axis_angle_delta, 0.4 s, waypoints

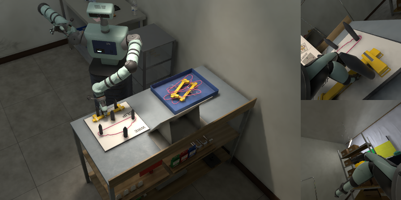R 407 -180 1411, 80 60 -6, 54 -67 51, 81, tips 13 -10 103, 18 89 104, 3 90 105. L 554 86 847, 4 -4 -100, -74 -67 0, 9, tips 13 -24 104, 13 -54 105, 5 -38 53. Base. Camera 1881 590 2349, -71 -9 -69, -14 99 2

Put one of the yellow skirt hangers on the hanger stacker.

right position: 0.0 0.0 0.0
left position: 0.0 0.0 0.1; rotation: 0.75 0.56 -0.34 0.1; gripper: 0.9; thumb: 0.0 0.1 0.0; index: 0.0 -0.1 0.0; middle: 0.0 0.0 0.0
base: 0.0 0.0 0.0
